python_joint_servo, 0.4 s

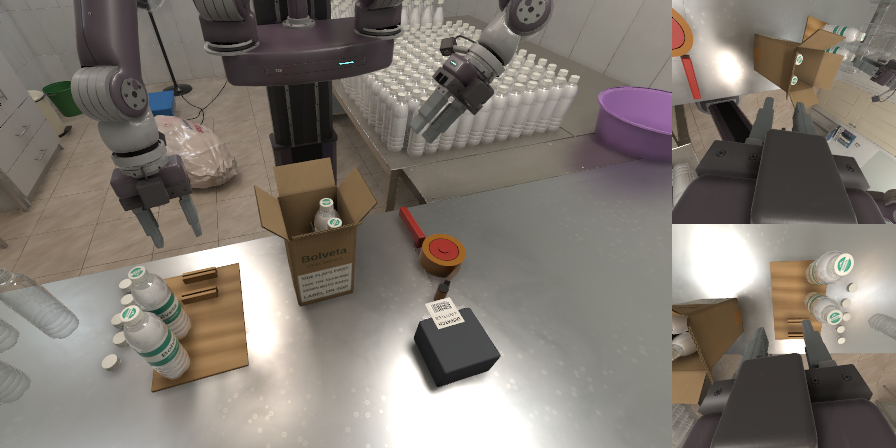R joints 21 40 23 81 10 28 -38, 516 -342 296, 16 3 -99, 15 -99 0, 50. L joints 10 33 16 96 50 55 -48, 469 122 384, 0 -63 -77, -1 -77 63, 30. Torso joints 977. Base. Camera 952 -189 690, -68 19 -71, 28 96 -1
right.servo_j([0.365, 0.690, 0.399, 1.418, 0.181, 0.495, -0.669])
right.gripper.move(0.050)
left.servo_j([0.182, 0.581, 0.271, 1.684, 0.867, 0.961, -0.834])
left.gripper.move(0.030)
torso.move(0.977)
base.move(0.000, 0.000, 0.000)

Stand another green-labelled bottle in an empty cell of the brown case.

right.servo_j([0.517, 0.880, 0.337, 1.215, 0.165, 0.599, -0.825])
